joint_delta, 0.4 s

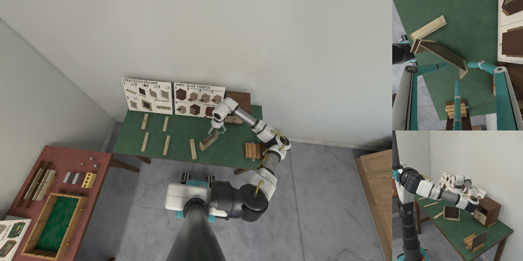R joints 64 36 -69 101 -110 97 -80, 475 -86 181, 1 1 -100, 76 -65 0, 60, tips 0 -37 199, 31 18 200, -31 18 199. Torso joints 479. Base. Camera 36 -2 1180, 39 5 -92, 12 -99 0

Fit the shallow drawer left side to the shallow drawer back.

R599436466551586546777501t500500500i500500500m500500500 B500500500
